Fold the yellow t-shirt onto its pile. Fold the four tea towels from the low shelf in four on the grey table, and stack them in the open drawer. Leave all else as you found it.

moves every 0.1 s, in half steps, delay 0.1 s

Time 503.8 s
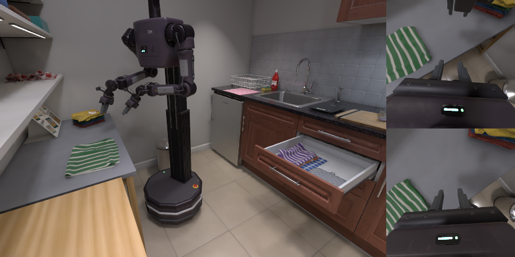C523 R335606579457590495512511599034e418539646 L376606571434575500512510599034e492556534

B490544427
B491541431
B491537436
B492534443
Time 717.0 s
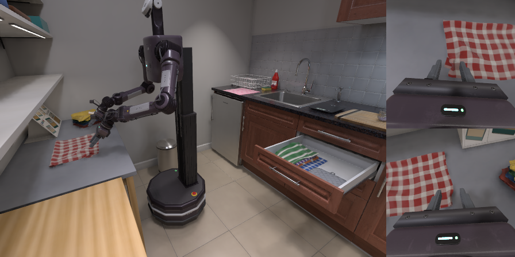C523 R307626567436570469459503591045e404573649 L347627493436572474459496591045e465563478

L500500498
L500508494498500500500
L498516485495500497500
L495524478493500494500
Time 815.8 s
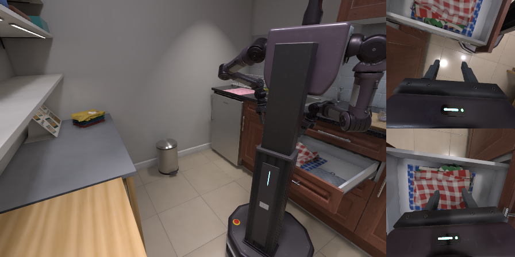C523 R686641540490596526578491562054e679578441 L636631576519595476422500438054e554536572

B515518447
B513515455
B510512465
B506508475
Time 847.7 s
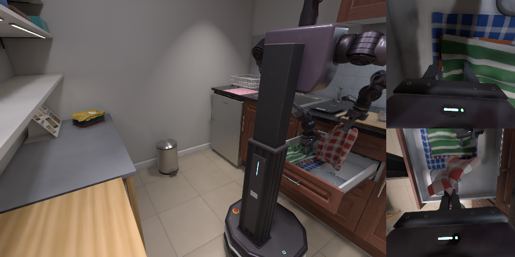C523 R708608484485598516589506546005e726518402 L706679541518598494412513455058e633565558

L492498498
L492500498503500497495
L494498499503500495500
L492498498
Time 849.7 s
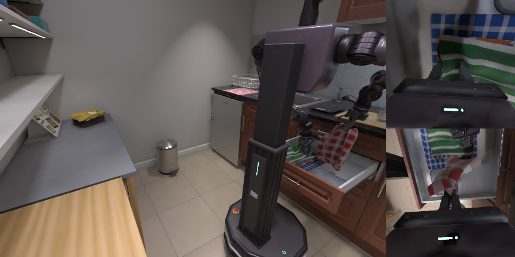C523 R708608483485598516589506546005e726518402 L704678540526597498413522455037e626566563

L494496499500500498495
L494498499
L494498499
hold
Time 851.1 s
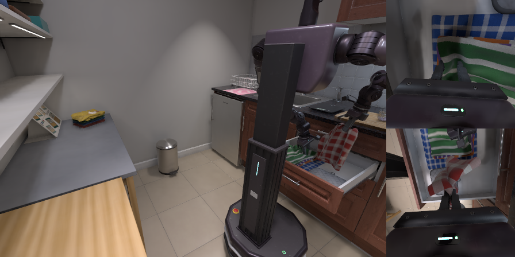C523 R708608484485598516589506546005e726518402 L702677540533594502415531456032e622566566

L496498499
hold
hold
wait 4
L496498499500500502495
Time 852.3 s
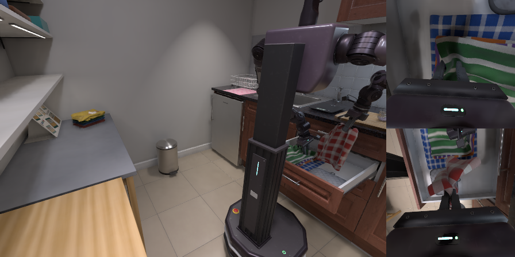C523 R708608483485598516589506546005e726518402 L701677539531595501415528456027e621566566

L495500497499500504490
L494498499499500504490
L496496499497500503490
L496498501498500501489
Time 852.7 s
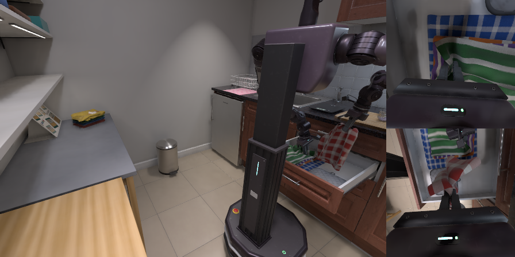C523 R708608483485598516589506546005e726518402 L700676538528596499414525455011e622566566

hold
hold
hold
hold
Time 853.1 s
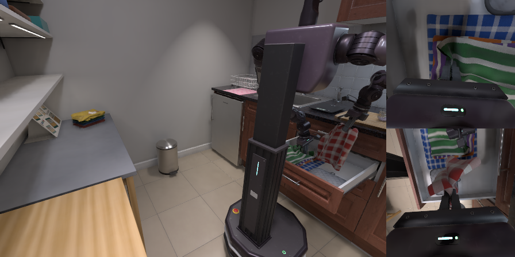C523 R708608484485598516589506546005e726518402 L700677539528596499414524455003e622566566

L498498500
L496492499500500502500
L494484499
L494478499499500504500
L494474499497500503500
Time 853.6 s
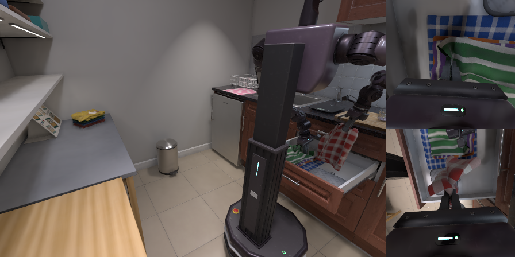C523 R708608483485598516589506546005e726518402 L700675538527596498414523455003e621566567

L492470498497500505500
L492470498497500505500
L494472499499500504500
L492472498499500506500
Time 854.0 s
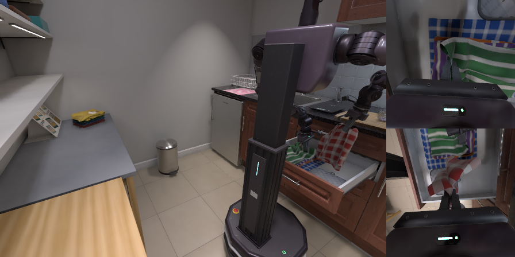C523 R708608484485598516589506546005e726518402 L699669538523597496413519455003e620565569

L493470496497500505500
L493472496497500505500
L494480499
L494486500500500502500
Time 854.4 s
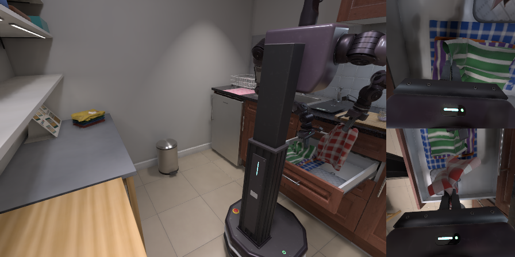C523 R708608483485598516589506546005e726518402 L698663537520598495412515454003e619564571

hold
L498496500
hold
hold
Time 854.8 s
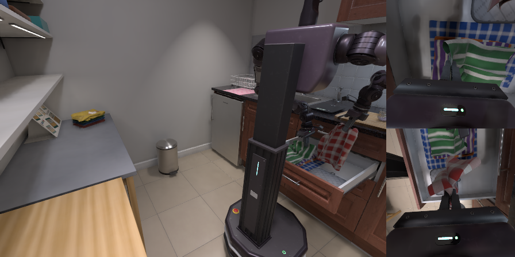C523 R708608483485598516589506546005e726518402 L697661537519598494412514454003e618564572

hold
L494492499498500501500
L490484498
L486476497498500501500
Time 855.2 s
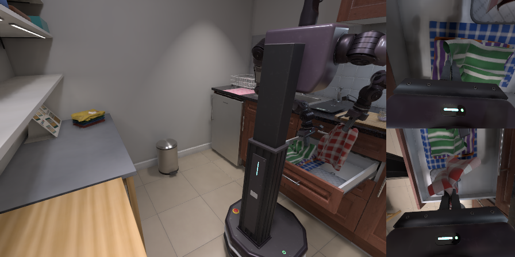C523 R708608483485598516589506546005e726518402 L697660537518598494412513454003e618564572

L483468494497500503500
L479460495497500503500
L475454494495500505500
L475452494495500505500
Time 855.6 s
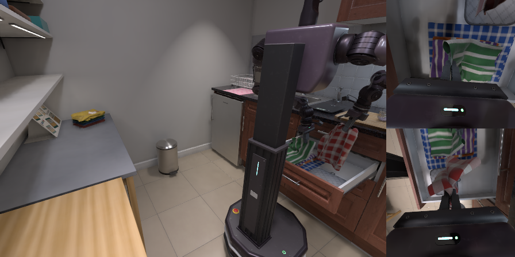C523 R708608483485598516589506546005e726518402 L693652535516598491412511454003e615563574

L474454496495500505500
L474454496495500505500
L474454498495500505500
L476454498
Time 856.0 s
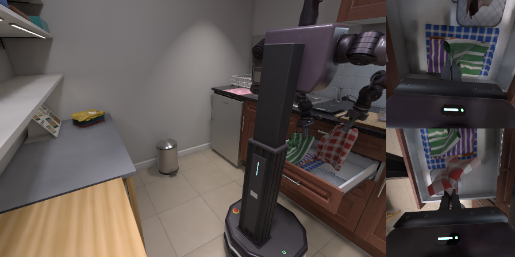C523 R708608483485598516589506546005e726518402 L688642534513598487412506454003e612563576

L474454498496500501500
L473454499495500503500e493486521
L473454501495502503500e501478527
R498498500 L474454504496502501500e502472533
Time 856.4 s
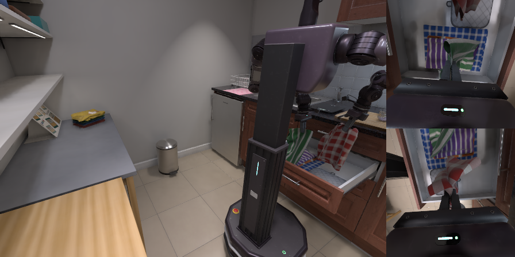C523 R708608483485598516589506546005e726518402 L682631534512598484411503454003e609560580

L472454503495500503500e500468533
L474452504495500503500e500466533
L474454504496500501500e500464531
L476454506495500503500e502462533
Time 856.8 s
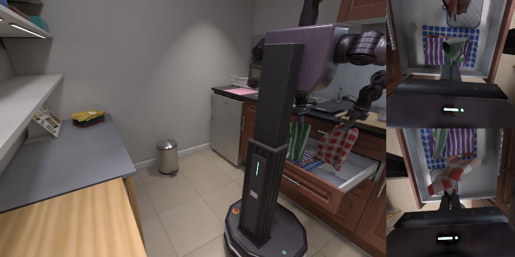C523 R708608483485598516589506546005e726518402 L677621535511598481411501454003e608554587

L478452507e505460530
L480454507497500503500e503460528
L482458508e501458527
L484464506498500501500e502460525
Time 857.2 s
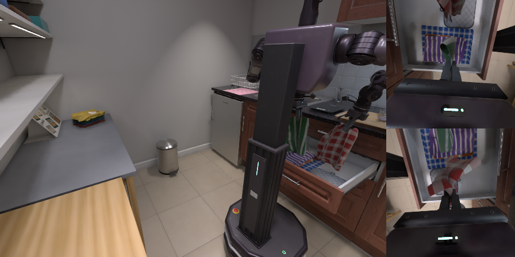C523 R708608483485598516589506546005e726518402 L673611536509597479411498454003e608545594

L486470507498500501500e503464521
L490478506498500501500e502472515
L493484502e502480509
L496492501
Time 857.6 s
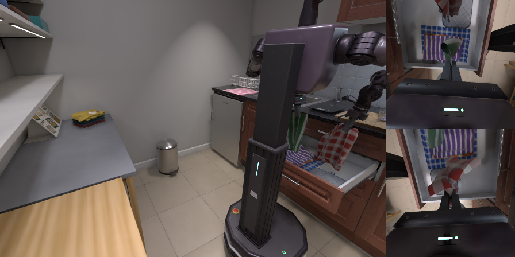C523 R708608484485598516589506546005e726518402 L670605537509597477412497453003e608537599

hold
hold
hold
hold
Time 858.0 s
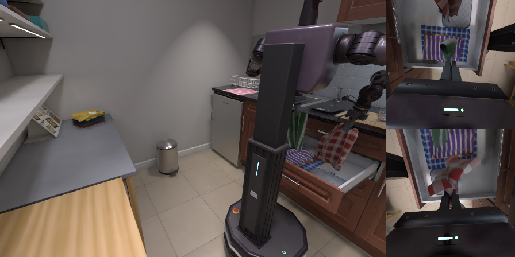C523 R708608483485598516589506546005e726518402 L670605538508597477411497454003e608536599

hold
hold
hold
hold
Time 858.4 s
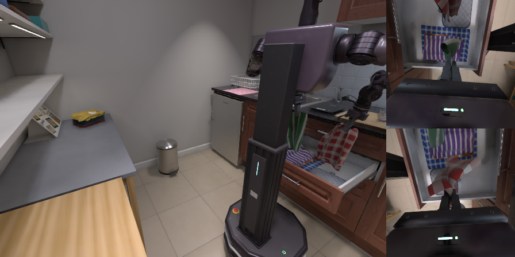C523 R708608483485598516589506546005e726518402 L670605538508597477411497454003e608536599

hold
hold
hold
hold
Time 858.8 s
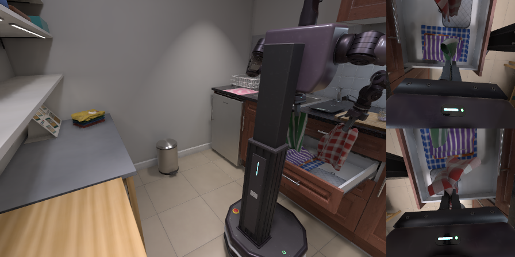C523 R708608483485598516589506546005e726518402 L670605538508597477411497454003e608536599

hold
hold
hold
hold
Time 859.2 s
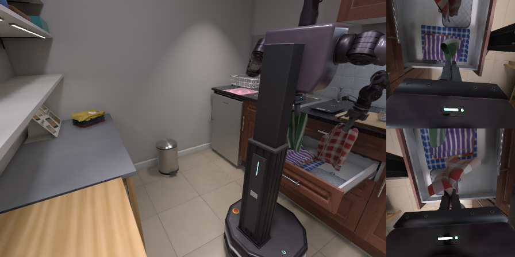C523 R708608483485598516589506546005e726518402 L670605538508597477411497454003e608536599

hold
hold
hold
hold
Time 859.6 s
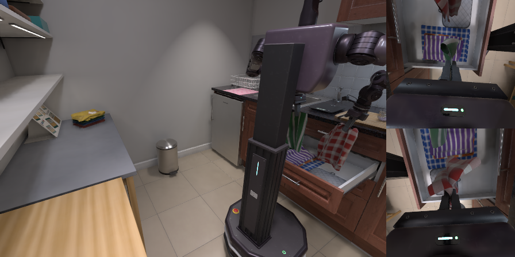C523 R708608483485598516589506546005e726518402 L670605538508597477411497454003e608536599

hold
hold
hold
hold
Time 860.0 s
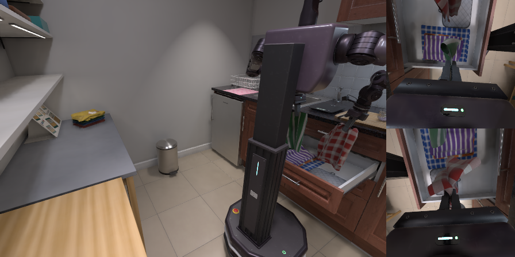C523 R708608483485598516589506546005e726518402 L670605538508597477411497454003e608536599

hold
L490500491498500501500
L482500483497500503500e505492503
L473500475494500507500e509484506
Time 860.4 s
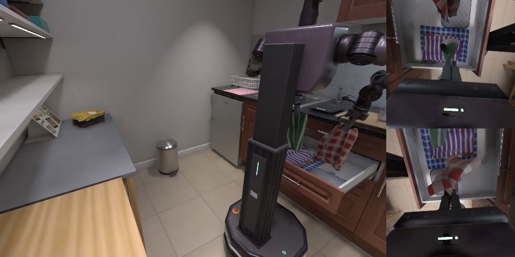C523 R708608484485598516589506546005e726518402 L669605536508597476411496454003e608536599

L469500469492500508500e509484506
L465500466492500508500e507486506
L465502466494500509500e511486505
L467504469494500509500e512488503
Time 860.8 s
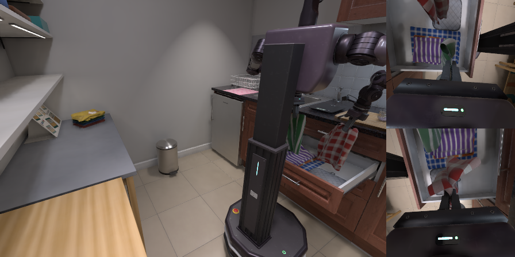C523 R708608483485598516589506546005e726518402 L662605530502596471412488454003e609533601

L470504470492500508500e512486503
L472506470492500508500e512488503
L474506473492500508500e508496500
L475510475494500507500
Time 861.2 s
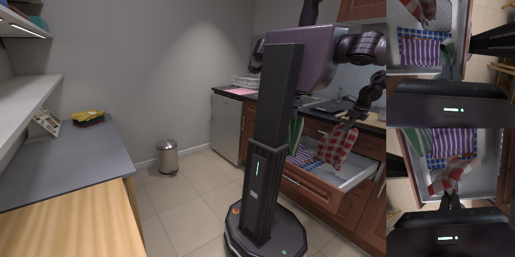C523 R708608483485598516589506546005e726518402 L656607523496594466413480455003e612530601

L475514475497500505500
L477522476497500505500
L481530479
L486532482497500503500
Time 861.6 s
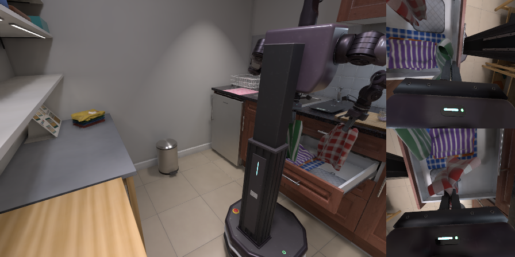C523 R708608483485598516589506546005e726518402 L652611517492593463414475456003e613533600

L487530484
L490522489500500502500
L491516494
hold
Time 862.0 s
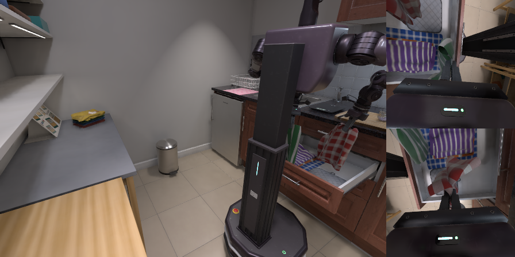C523 R708608483485598516589506546005e726518402 L650617514490592462415473456003e613537598

hold
L498498500
hold
hold
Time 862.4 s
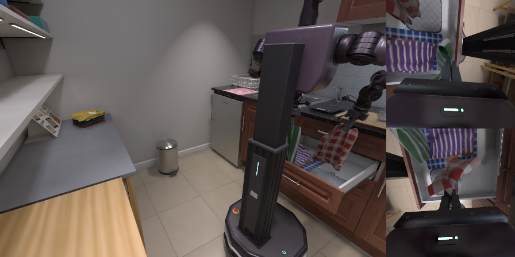C523 R708608483485598516589506546005e726518402 L649618514490592462415473456003e613537598

hold
hold
hold
hold
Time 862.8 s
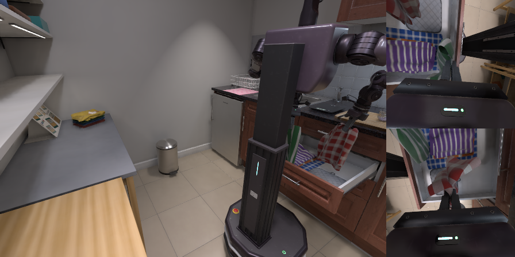C523 R708608483485598516589506546005e726518402 L650618514490592462415473456003e613537598

hold
hold
hold
hold
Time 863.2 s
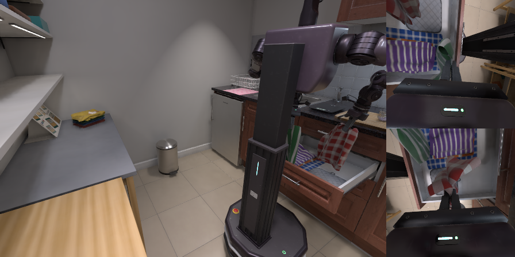C523 R708608483485598516589506546005e726518402 L650618514490592462415473456003e613537598

hold
hold
hold
hold
